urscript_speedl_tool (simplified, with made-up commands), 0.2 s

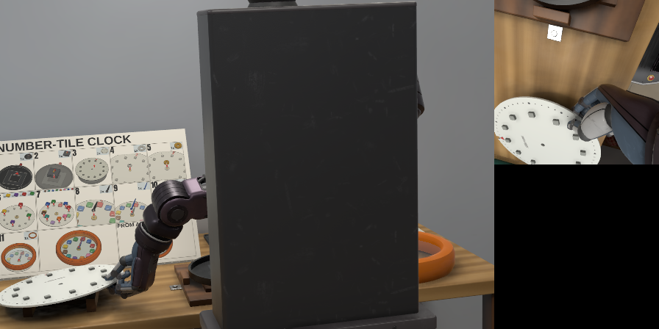R -263 448 1416, -90 32 29, 31 95 -10, 0, tips 13 34 103, 20 43 104, 5 43 104, -8 33 50, -18 33 46. Base. Camera 1276, -1 17 99, 100 4 0

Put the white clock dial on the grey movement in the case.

speedl(in_tool([0.002, -0.065, -0.023, 0.78, 0.01, -0.03]), a=5)
rq_move(254)
set_thumb([0.000, 0.000, 0.000])
set_index([0.000, 0.000, 0.000])
set_middle([0.000, 0.000, 0.000])
set_ring([0.000, -0.001, -0.006])
set_little([-0.001, 0.000, -0.009])
set_base([0.000, 0.000, 0.00])
